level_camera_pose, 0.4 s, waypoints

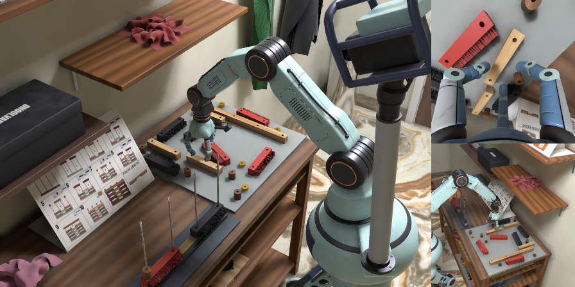R -55 1201 1496, 0 100 0, -59 0 -81, 52, tips 0 -34 147, 29 17 147, -29 17 147. Base. Camera 1289, 0 61 79, 100 1 0
R486800624500600500441500419052t500500500i500500500m500500500 B500500500

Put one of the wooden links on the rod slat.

R486814624499600500442499419051
